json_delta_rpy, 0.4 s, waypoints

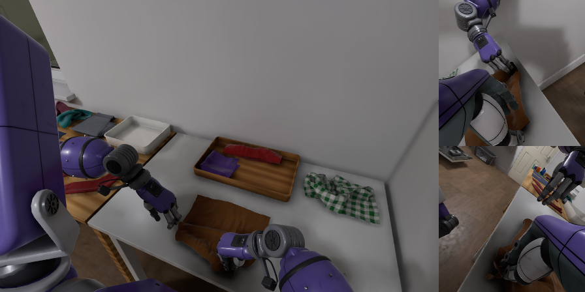R 367 -181 813, 0 10 -99, 0 99 10, 0, tips 15 36 125, 24 47 124, 8 48 126, -10 44 55. L 380 32 878, 0 -1 -100, 0 100 -1, 33, tips 15 -23 124, 24 -71 125, 6 -71 125, -10 -40 66. Base. Camera 88 -302 1468, 71 34 -61, 41 -91 -3

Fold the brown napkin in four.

{"right": {"position": {"x": 0.1, "y": 0.1, "z": 0.2}, "grip": 0.11, "thumb": {"thumb_x": 0.0, "thumb_y": -6.0, "thumb_z": -1.0}, "index": {"index_x": 0.8, "index_y": 17.3, "index_z": 2.1}, "middle": {"middle_x": -1.0, "middle_y": 16.0, "middle_z": 0.0}, "ring": {"ring_x": 0.0, "ring_y": -2.3, "ring_z": 6.2}}, "left": {"position": {"x": 0.3, "y": -0.2, "z": -0.1}, "grip": 0.35, "thumb": {"thumb_x": 0.7, "thumb_y": 0.8, "thumb_z": 0.2}, "index": {"index_x": 0.0, "index_y": -0.2, "index_z": 0.0}, "middle": {"middle_x": 0.0, "middle_y": -0.2, "middle_z": 0.1}, "ring": {"ring_x": 0.0, "ring_y": 0.0, "ring_z": 0.1}}, "base": {"forward": 0.1, "left": 0.0, "turn_left": 0.0}}
